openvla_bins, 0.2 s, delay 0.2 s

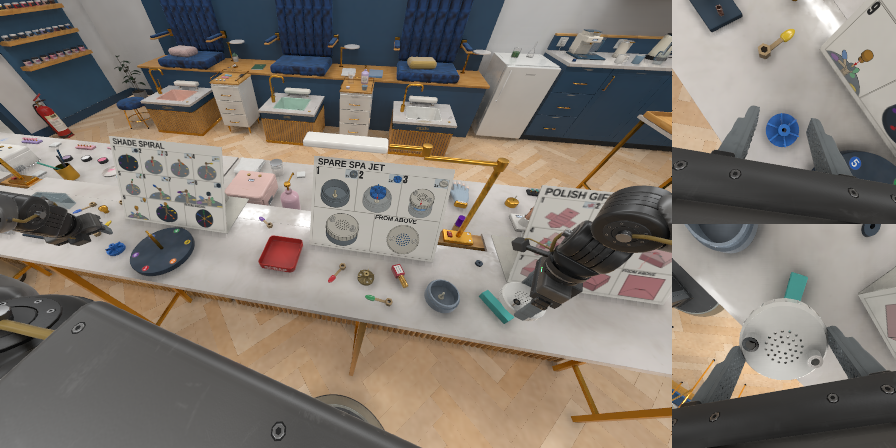R 461 180 576, 0 67 74, 59 -60 54, 92. L -766 36 756, -30 22 93, 83 -42 37, 54. Base. Head 20 48. Camera 669, 0 -67 -74

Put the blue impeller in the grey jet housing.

128 128 128 128 128 128 183 133 138 139 128 128 128 75 128 128 128 128 128
